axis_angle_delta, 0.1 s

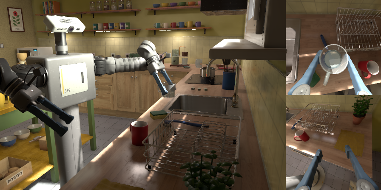R 502 -378 220, 56 47 -68, 64 -77 0, 83. L 534 258 207, 56 -1 -83, -1 -100 1, 77. Camera 1104 -815 492, -55 80 -25, 83 56 -1

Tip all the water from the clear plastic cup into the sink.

right position: 0.0 0.0 0.0; rotation: -0.82 0.46 -0.34 0.1
left position: -0.8 6.5 -0.9; rotation: 0.06 0.04 1.00 8.0; gripper: 7.4
